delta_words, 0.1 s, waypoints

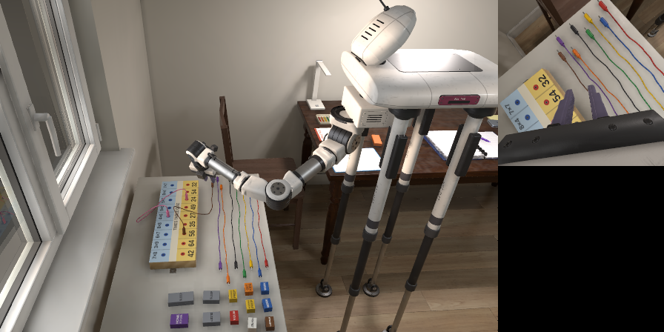R -149 1006 1367, 16 90 41, 93 0 -36, 26. Base. Camera 1907, 1 56 83, 100 -2 0

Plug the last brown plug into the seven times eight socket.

R right 3 down 74 away 112 tipaway 24 ccw 23 tipright 4 B501499501
